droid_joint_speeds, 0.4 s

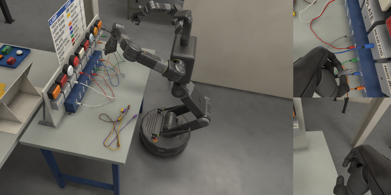R joints 123 73 -92 121 -105 89 -88, 448 -320 280, 22 27 -94, 78 -63 0, 12, tips 17 28 106, 17 66 108, 6 44 74, -10 40 66, -21 39 59. L joints 118 12 -106 77 -86 88 -3, 586 37 224, 53 -38 -76, 16 -84 52, 1, tips 19 -35 106, 19 -57 108, 6 -46 62, -10 -43 56, -22 -42 50. Torso joints 279. Base. Camera 57 1428 1299, 8 -68 -73, -98 -20 8

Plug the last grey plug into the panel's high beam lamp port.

[0.00, 0.00, 0.00, 0.01, 0.00, 0.00, 0.00, 0.88, 0.000, 0.000, 0.000, 0.000, 0.000, 0.000, 0.000, 0.000, 0.000, 0.000, 0.000, 0.000, 0.000, 0.000, 0.000, -0.24, -0.15, 0.02, -0.32, -0.09, -0.29, -0.40, 0.99, 0.000, 0.000, 0.000, 0.000, 0.000, 0.000, 0.000, 0.000, 0.000, 0.000, 0.000, 0.000, 0.000, 0.000, 0.000, 0.000, 0.000, 0.000, 0.000]
